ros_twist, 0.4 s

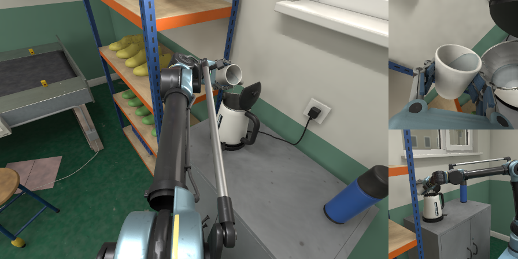R 865 511 279, 92 -1 -38, -34 -48 -81, 76. Camera 302 12 704, 44 54 -71, 80 -60 5

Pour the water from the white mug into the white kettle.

twist: {linear: {x: -0.001, y: -0.007, z: -0.003}, angular: {x: 0.34, y: -0.05, z: 0.00}}
gripper: {position: 0.065}
